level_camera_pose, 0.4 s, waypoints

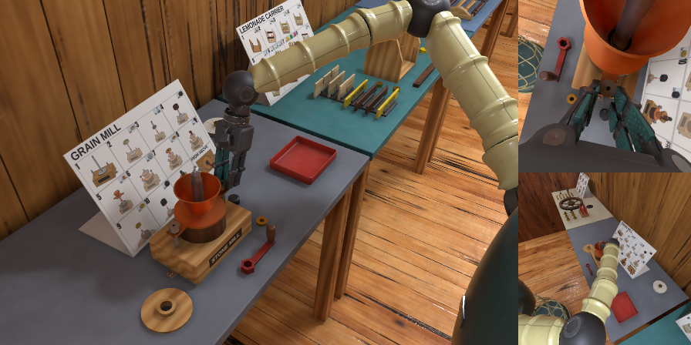R -80 757 902, -17 95 -26, -82 1 57, 25. Base. Camera 903, 0 63 77, 100 0 0
R480689475483595474418501557025 B500500500

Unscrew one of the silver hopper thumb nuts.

R476690476505595469401500486000
